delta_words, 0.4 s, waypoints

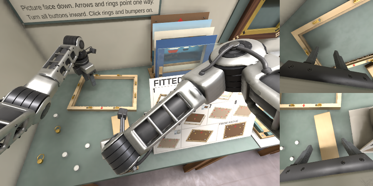R -62 459 164, -12 89 44, 96 0 26, 96. L -262 470 477, 1 100 0, 79 0 -62, 49. Base. Head 5 50. Camera 532, 0 77 64, 100 0 0

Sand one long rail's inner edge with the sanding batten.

R right 0 L left 60 down 3 near 10 ccw 29 B500500500
